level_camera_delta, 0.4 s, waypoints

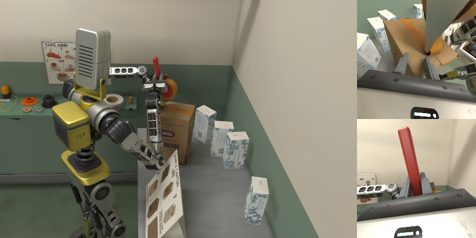R -45 861 1686, 11 -34 93, 95 -24 -19, 22. L -31 1059 1743, 58 48 -66, -75 1 -66, 40. Base. Camera 1400, 4 56 83, 100 -7 0

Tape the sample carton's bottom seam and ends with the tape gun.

R432512517496499487478 L500513500502501503500 B500500500
